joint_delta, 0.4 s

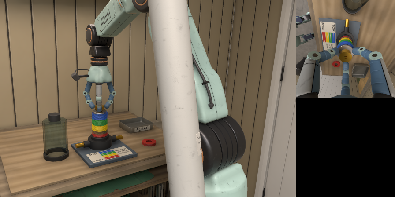R joints 21 13 93 4 64 26, 442 -165 998, 1 0 -100, 66 -75 0, 41, tips 0 -28 146, 24 14 146, -25 14 146. Torso joints 190. Base. Camera -232 549 1275, 53 -81 -24, -83 -55 4

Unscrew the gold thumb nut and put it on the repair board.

R499500499498501511493t500504500i496498500m503498500 B500500500
